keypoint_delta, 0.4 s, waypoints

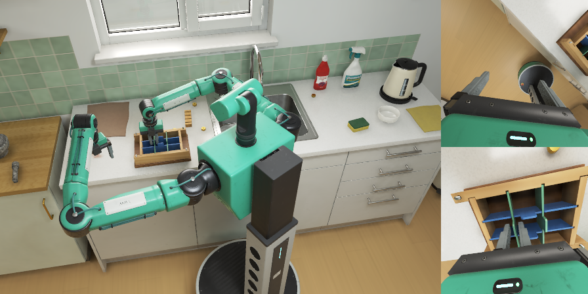R -358 1333 1418, 0 100 0, 99 0 16, 18. L -526 1151 1108, 0 100 0, 78 0 63, 110. Base. Camera 1408, -1 70 72, 100 2 0

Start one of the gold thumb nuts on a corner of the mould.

R528449519479500506524499495 L500500500 B500500500
